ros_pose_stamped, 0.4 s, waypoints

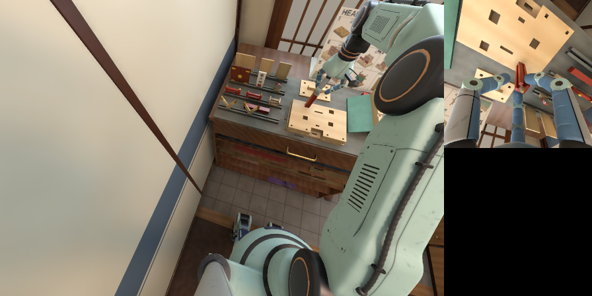R 617 -12 144, 0 0 -100, 1 100 0, 28, tips 0 -24 145, 19 11 144, -19 11 144. Base. Camera 30 228 641, 40 12 -91, 30 -95 0
pose: {position: {x: 0.6172, y: -0.0125, z: 0.1438}, orientation: {x: -0.005, y: -1.000, z: 0.001, w: 0.002}}
gripper: {position: 0.0285}
thumb: {thumb_x: 0.0000, thumb_y: -0.0238, thumb_z: 0.1447}
index: {index_x: 0.0187, index_y: 0.0107, index_z: 0.1440}
middle: {middle_x: -0.0186, middle_y: 0.0105, middle_z: 0.1443}
base: {forward: 0.0000, left: 0.0000, turn_left: 0.000}

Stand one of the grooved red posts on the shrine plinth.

pose: {position: {x: 0.6173, y: -0.0125, z: 0.1339}, orientation: {x: -0.005, y: -1.000, z: 0.001, w: 0.001}}
gripper: {position: 0.0396}
thumb: {thumb_x: 0.0000, thumb_y: -0.0281, thumb_z: 0.1471}
index: {index_x: 0.0238, index_y: 0.0138, index_z: 0.1469}
middle: {middle_x: -0.0244, middle_y: 0.0139, middle_z: 0.1468}
base: {forward: 0.0001, left: 0.0001, turn_left: 0.000}
